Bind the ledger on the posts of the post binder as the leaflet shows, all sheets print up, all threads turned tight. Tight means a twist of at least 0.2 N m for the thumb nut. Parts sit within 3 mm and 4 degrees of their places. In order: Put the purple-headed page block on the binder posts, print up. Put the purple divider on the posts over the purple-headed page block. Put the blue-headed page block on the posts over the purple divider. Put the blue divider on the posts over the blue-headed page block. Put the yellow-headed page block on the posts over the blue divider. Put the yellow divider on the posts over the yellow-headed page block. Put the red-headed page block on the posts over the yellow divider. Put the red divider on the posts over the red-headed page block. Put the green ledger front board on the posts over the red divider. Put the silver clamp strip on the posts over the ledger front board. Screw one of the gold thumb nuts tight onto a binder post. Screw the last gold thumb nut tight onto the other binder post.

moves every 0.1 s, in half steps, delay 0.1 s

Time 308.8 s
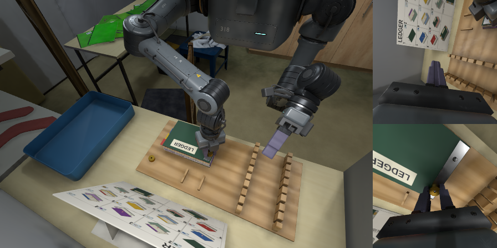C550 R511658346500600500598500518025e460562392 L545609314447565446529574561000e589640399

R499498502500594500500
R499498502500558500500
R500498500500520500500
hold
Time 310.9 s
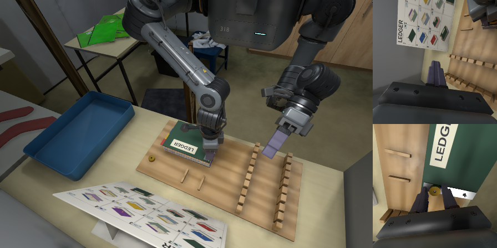C550 R511658346500600500493500600035e466548390 L545609314447565445529574561000e589640399

R500500500500392500500
R498500499500392500500e511486499
R500500500500392500500e500500500
R500500500498392499500e497502500
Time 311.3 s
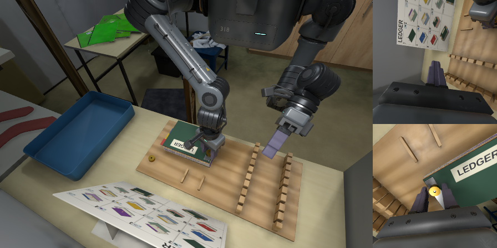C550 R511658346500600500422500562035e470542389 L545609314447565445529574561000e589640399

R500500500498390499500e500500500
R500500500500392500500e503498500
R502500501500392500500e503498500
R500500500500392500500e497502500
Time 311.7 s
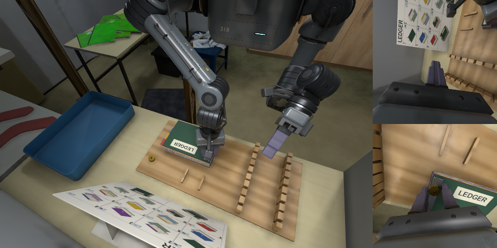C550 R511658346500600500401500484035e470542389 L545609314447565446529574561000e589641399

R498500499500392500500e500500500
R500500500500392500500e503498500
R500500500500390500500e500502500
R500500500500392500500e497502500
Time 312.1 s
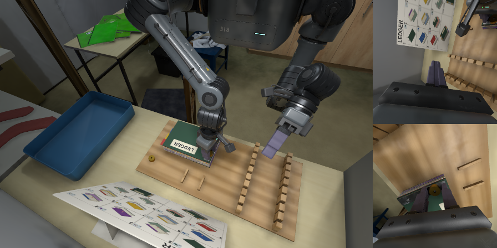C550 R511658346500600500445500416035e470542389 L545609314447565446529574561000e589641399

R500500500500392500500e500498500
R500500500500398500465e500500500
R500500500500436500500
R500500500500478500500
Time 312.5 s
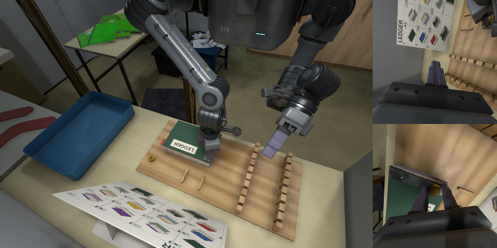C550 R511658346500600500519500402035e470542389 L545609314447565446529574561000e589641399

R500500500500496500500
R500500500500506500500
R500500500500542500500
R500500500500580500500
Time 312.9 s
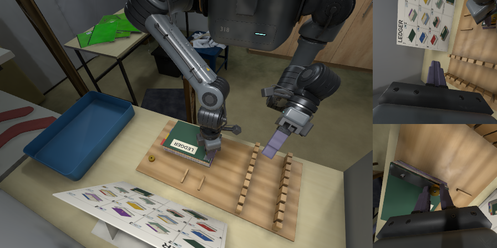C550 R511658346500600500517500402026e470542389 L545609314447565446529574561000e589641399

R500500500500598500500
R500500500500602500500
R500500500500602500500
R500500500500602500500
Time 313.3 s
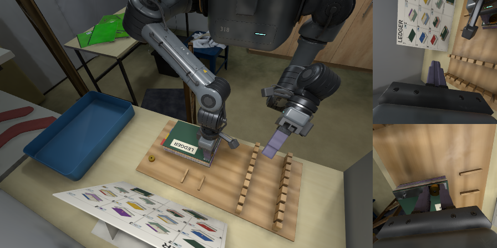C550 R511658346500600500447500415026e466548390 L545609314447565446529574561000e589641399

R500500500498602499500
R500500500498600499500
R500500500500600500500
R500498500500602500500
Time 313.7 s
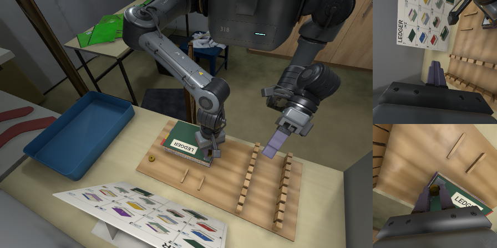C550 R511658346500600500403500476026e462556391 L545609314447565446529574561000e589641399

R500498500500602500500e494516501
R500498500501602498500e497504500
R498500499500602500500e499502504
R498500499500602500500e500498500
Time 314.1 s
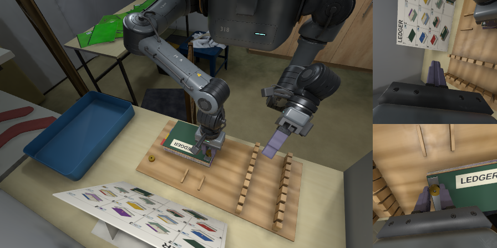C550 R511658346500600500414500551025e461560391 L545609314447565446529574561000e589641399

R498500499500602500500e500500500 Le500500500
R498500499500602500500e500498500
R498500499500604500500e499500502
R498500499500604500500e498502499
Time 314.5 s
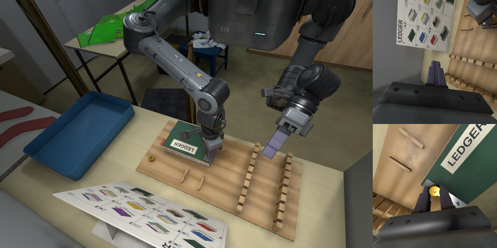C550 R511658346500600500474500596025e461560391 L545609314447565446529574561000e589640399

R498500499500602500500e498504499
R500500500500602500500e500500497
R500500500500602500500e500502497
R500498500500602500500e500498500
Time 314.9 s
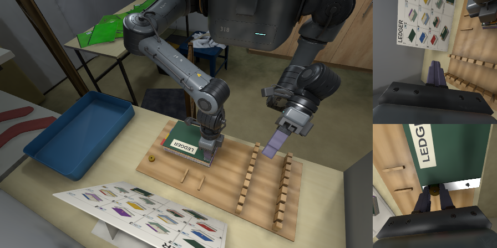C550 R511658346500600500549500587025e461560391 L545609314447565445529574561000e589641399

R500498500500604500500e498504503
R500500500500604500500e499502502
R500500500500602500500
R500500500500596500500e496516502
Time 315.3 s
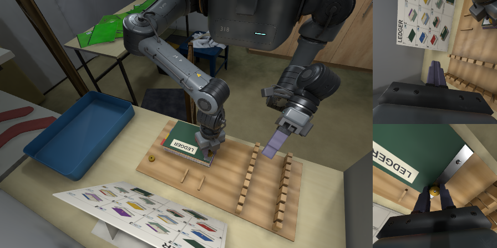C550 R511658346500600500596500529027e461560391 L545610314447565446529574561000e589640399

R500500500500560500500
R500500500500520500500
hold
R500500500500504500500
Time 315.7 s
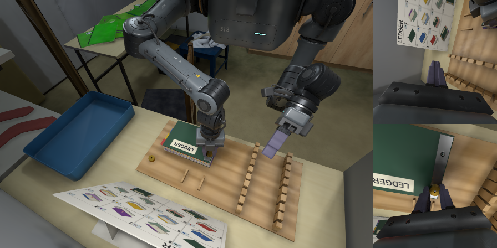C550 R511658346500600500600500494026e460562392 L545609314447565445529574561000e589641399

hold
R500500500500502500513
hold
hold
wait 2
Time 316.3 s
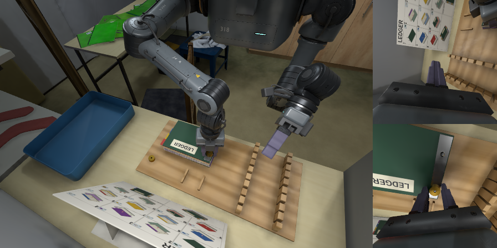C550 R511658346500600500600500494038e460562392 L545609314447565446529574561000e589641399

hold
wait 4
R500502500
hold
hold
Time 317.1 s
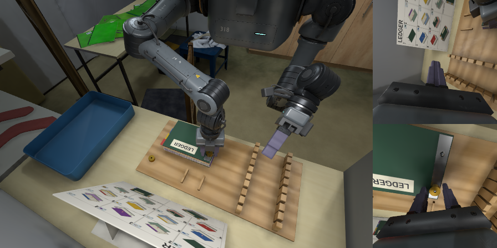C550 R511658346500600500600500493038e460563392 L545609314447565446529574561000e589641399

hold
R496486499500496500500e498480499
R487472500500490500500e493456502
R463470502500482500500e474458513
R439478503500474500500e463470522
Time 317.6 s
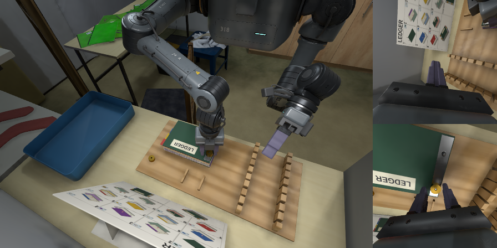C550 R510655346500600500600500497038e460558392 L545609314447565446529574561000e589641399

R418488504500470500500
R407496505500468500500
R401502506500466500500
R401500503500466500500
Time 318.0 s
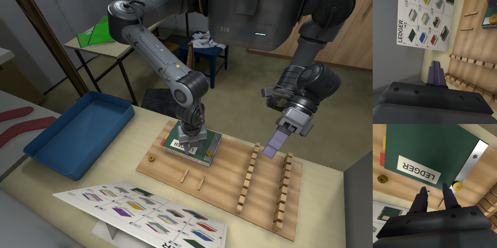C550 R493652347500600500598500519038e449553398 L545609314447565446529574561000e589641399

R399500505502466501500
R401500506500466500500
R401500503500466500500
R405504504500468500500
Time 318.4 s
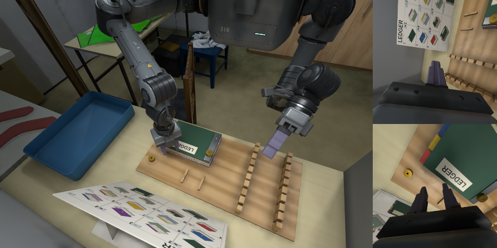C550 R471652348500600500590500544038e439551406 L545609314447565446529574561000e589641399

R422520502500468500500
R442536503500468500500
R465540503500476500500
R482532501499484502500
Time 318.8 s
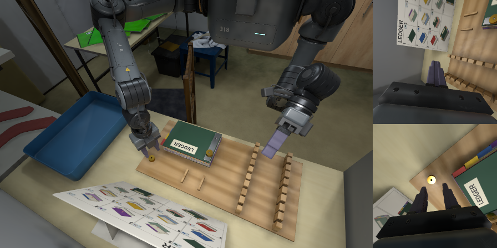C550 R453657348501600500576499565038e435551411 L545609314447565446528574561000e589641399

R493518499499492502500
hold
hold
hold
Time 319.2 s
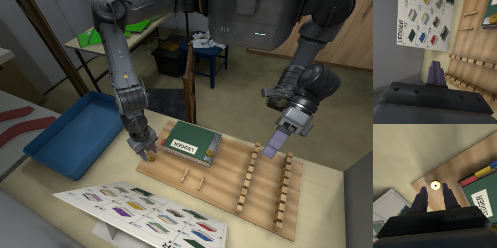C550 R451661349500600500571500570038e435554411 L545609314447565446529574561000e589641399

R503508500
R503518500
R502532501e506514492
R500538500e507516491
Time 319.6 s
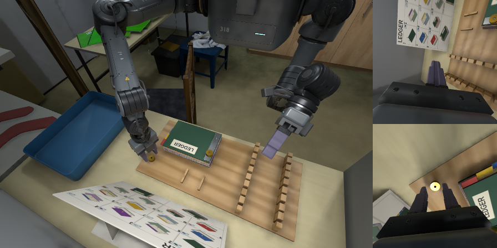C550 R451664349500600500571500570038e435555410 L545609314447565446529574561000e589641399

R500530500
R500518500
R500508500
hold
